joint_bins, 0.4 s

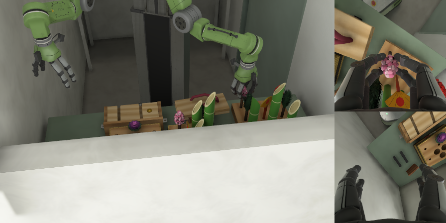R joints -5 6 73 35 118 150 41, 564 -153 304, 0 0 -100, 14 99 0, 126, tips 18 -74 147, 18 74 147, -18 74 147, -18 -74 147. L joints 71 -29 48 78 40 -119 -65, 185 493 83, 0 0 -100, -83 56 0, 17, tips 19 15 145, 18 -17 145, -18 -17 146, -18 15 146. Torso joints 805. Base. Camera 1433 644 1188, -66 -27 -70, -35 94 -3

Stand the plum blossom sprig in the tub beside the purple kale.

128 128 128 128 128 128 128 255 128 128 128 128 128 128 128 128 128 128 128 128 128 116 154 134 147 96 147 2 128 128 128 128 128 128 128 128 128 128 128 128 128 128 128 128
